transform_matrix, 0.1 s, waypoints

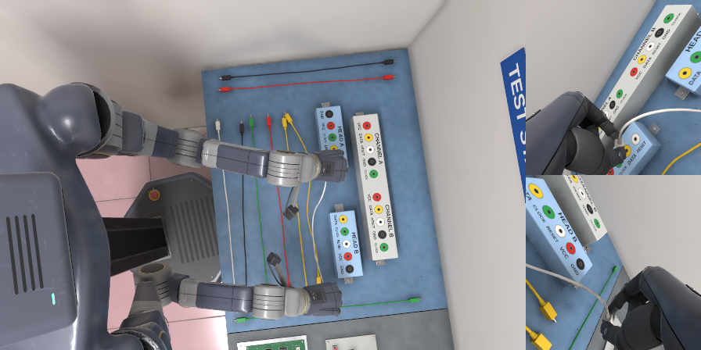R 463 -262 919, 15 -41 -90, 99 7 13, 2, tips 15 35 123, 16 59 125, 6 45 65, -10 42 58, -22 41 52. L 536 66 961, 9 25 -96, -94 34 0, 1, tips 14 -35 125, 17 -57 126, 6 -44 65, -10 -42 57, -22 -41 52. Base. Camera 349 -27 2012, 2 11 -99, 97 -23 0
right matrix: -0.006 0.989 0.146 0.463 0.910 0.066 -0.409 -0.262 -0.414 0.130 -0.901 0.919; gripper: 0.002; thumb: 0.015 0.035 0.123; index: 0.016 0.059 0.125; middle: 0.006 0.045 0.065; ring: -0.010 0.042 0.058; little: -0.022 0.041 0.052
left matrix: -0.327 -0.941 0.092 0.536 -0.908 0.339 0.246 0.066 -0.263 -0.003 -0.965 0.961; gripper: 0.001; thumb: 0.014 -0.035 0.125; index: 0.017 -0.057 0.126; middle: 0.006 -0.044 0.065; ring: -0.010 -0.042 0.057; little: -0.022 -0.041 0.052
base: 0.000 0.000 0.000

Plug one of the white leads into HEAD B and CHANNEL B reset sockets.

right matrix: -0.078 0.979 0.189 0.463 0.957 0.126 -0.260 -0.267 -0.278 0.161 -0.947 0.941; gripper: 0.000; thumb: 0.016 0.039 0.122; index: 0.016 0.056 0.124; middle: 0.006 0.045 0.064; ring: -0.010 0.042 0.057; little: -0.021 0.041 0.053
left matrix: -0.424 -0.906 0.001 0.545 -0.906 0.424 -0.017 -0.008 0.015 -0.008 -1.000 0.977; thumb: 0.016 -0.045 0.122; index: 0.018 -0.048 0.123; little: -0.021 -0.041 0.052
